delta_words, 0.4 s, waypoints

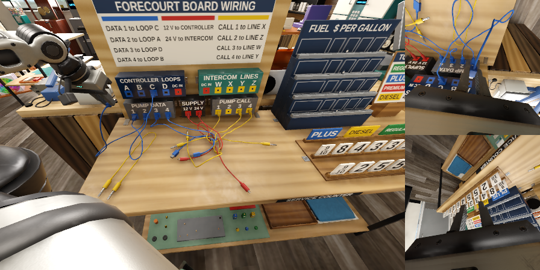R 493 230 89, 34 77 55, -85 0 53, 27. L -322 259 445, 5 90 43, -99 0 12, 15. Base. Head 32 43. Camera 472, 0 68 73, 100 0 0

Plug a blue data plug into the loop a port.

R right 0 L right 13 up 34 away 63 ccw 11 close 15 B500500500 E499500
